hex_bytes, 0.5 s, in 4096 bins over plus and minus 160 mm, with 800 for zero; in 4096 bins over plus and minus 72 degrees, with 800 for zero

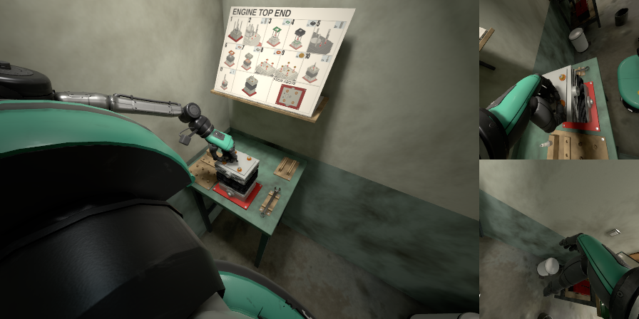R 577 148 -108, 0 100 0, 68 0 73, 96, tips 15 -12 123, 21 106 124, 4 106 125, -13 107 122, -28 104 102. L -61 452 434, 0 100 1, -99 0 15, 2, tips 17 -33 106, 19 -58 108, 6 -44 68, -10 -40 60, -21 -40 55. Base. Head 43 45. Camera 641, 0 71 70, 100 1 0

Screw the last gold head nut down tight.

8008008008008008000008008008008008008008008008008008008008008008008117FB801817802DE9FFB8008008008008008008017FF7D48017F37EA7F88007D6800800800800800
